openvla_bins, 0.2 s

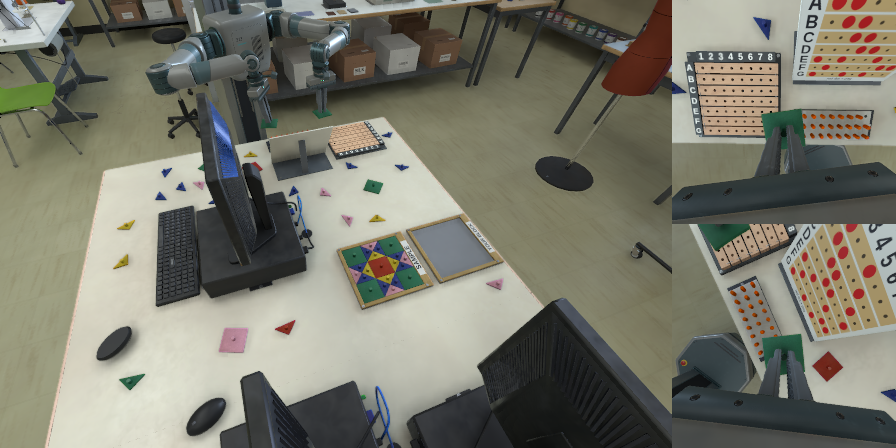R -317 -490 1441, 13 66 74, -22 74 -63, 11. L -68 -560 1502, 0 65 76, -88 36 -31, 11. Base. Camera 959, 0 -65 -76

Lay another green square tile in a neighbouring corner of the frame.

128 128 128 128 128 128 13 128 128 128 128 128 128 13 142 170 118
